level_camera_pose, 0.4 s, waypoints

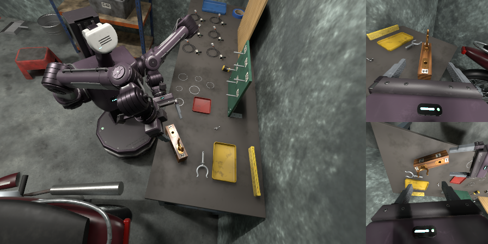R -13 590 299, 42 91 8, -19 0 98, 76. L 0 730 417, 37 38 -85, -92 0 -40, 110. Camera 836, 8 87 49, 100 -9 0
R497648325542591508481500598076 L500683354537538415408500460110

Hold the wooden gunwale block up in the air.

L503691350537538415408500460076
